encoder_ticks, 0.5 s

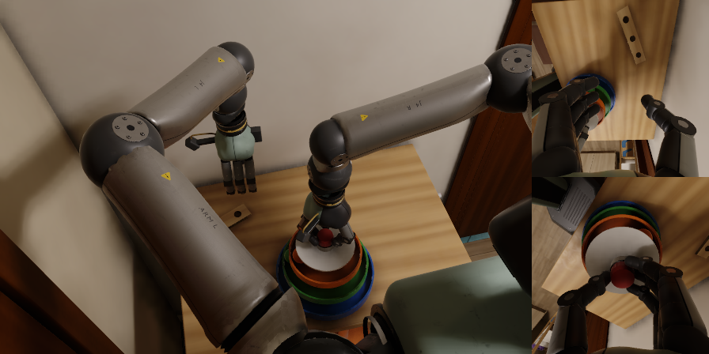R joints 96 -7 -108 86 -72 7 139, 451 111 184, 0 1 -100, 72 70 0, 30, tips 0 -21 145, 23 15 145, 0 26 147, -23 15 145. L joints 112 32 -124 84 -70 21 -49, 603 257 265, -1 0 -100, 99 -15 -1, 62, tips 0 40 145, 23 -39 147, 0 -39 147, -23 -38 147. Torso joints 920. Base. Camera -56 273 1101, 60 -6 -80, -21 -97 -8
3138,1966,822,3026,1234,2124,3633,30,0,-21,145,23,15,145,0,26,147,-23,15,145,3321,2412,638,3005,1246,2282,1494,62,0,40,145,23,-39,147,0,-39,147,-23,-38,147,920,0,0,2048

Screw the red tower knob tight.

3109,1970,845,3014,1207,2097,3841,15,0,-12,141,23,15,145,0,12,144,-23,15,145,3314,2410,636,3003,1251,2278,1495,62,0,41,145,23,-38,147,0,-39,147,-23,-39,147,924,0,0,2048
